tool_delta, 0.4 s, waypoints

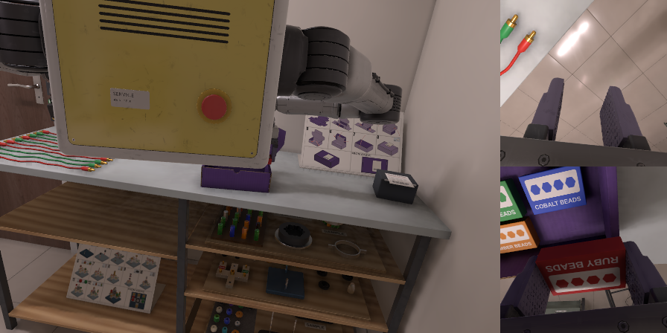R 64 298 923, 0 100 0, 100 0 0, 74. L -481 255 835, 16 98 8, 45 0 -89, 40. Base. Camera 415, 3 34 94, 99 -10 0

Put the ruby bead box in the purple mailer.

R503474517500500500498 L500501500500500500500 B500500500
